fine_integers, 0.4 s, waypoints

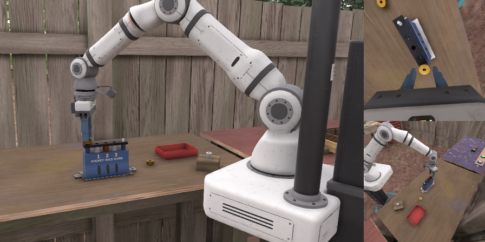R 666 171 145, -1 0 -100, -69 72 1, 42. Base. Camera -349 886 469, 63 -75 -21, -76 -65 3
66616,17109,14483,11736,-29039,-63,4210,0,0,0

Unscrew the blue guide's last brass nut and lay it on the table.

66610,17065,13252,10846,-29410,-78,4210,1,0,0
